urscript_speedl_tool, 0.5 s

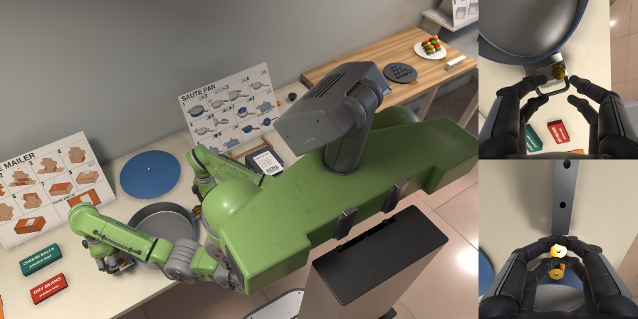R -155 1155 759, 0 100 0, 64 0 -77, 0, tips 19 -6 146, 18 2 145, -18 7 146, -18 -1 144. L -459 1123 525, 0 100 0, 24 0 -97, 33, tips 18 24 146, 18 -25 146, -18 -24 147, -18 24 147. Base. Camera 2041, -3 77 64, 100 3 0

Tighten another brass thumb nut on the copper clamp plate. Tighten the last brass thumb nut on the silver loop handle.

speedl(in_tool([0.001, 0.000, 0.000, 0.00, -0.01, 2.23]), a=5) # right
rq_move(255) # right
set_thumb([0.001, 0.004, 0.000]) # right
set_index([0.000, -0.005, -0.001]) # right
set_middle([0.000, -0.007, -0.003]) # right
set_ring([0.000, 0.007, -0.003]) # right
speedl(in_tool([0.000, 0.000, 0.000, 0.00, 0.00, 0.00]), a=5) # left
rq_move(190) # left
set_thumb([0.000, 0.000, 0.000]) # left
set_index([0.000, 0.000, 0.000]) # left
set_middle([0.000, 0.000, 0.000]) # left
set_ring([0.000, 0.000, 0.000]) # left
set_base([0.000, 0.000, 0.000])
